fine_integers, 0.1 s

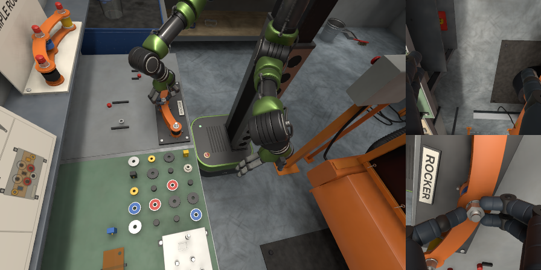R 443 160 64, 5 2 -100, 91 41 5, 13, tips 0 -15 126, 12 15 129, -12 15 129. L 161 541 130, 3 8 -100, -100 7 -2, 126, tips 0 75 145, 12 -74 147, -12 -74 147. Base. Camera 466 720 702, -21 -50 -84, -97 20 12
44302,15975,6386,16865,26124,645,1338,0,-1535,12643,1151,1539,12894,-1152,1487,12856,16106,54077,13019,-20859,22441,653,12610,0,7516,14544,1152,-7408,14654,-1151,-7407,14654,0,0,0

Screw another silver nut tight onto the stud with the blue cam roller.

44381,16000,6479,16839,26139,693,0,0,-67,11719,1152,311,12336,-1152,319,12329,16132,54078,13017,-20853,22437,666,12610,0,7519,14542,1151,-7410,14652,-1152,-7410,14652,4,10,3
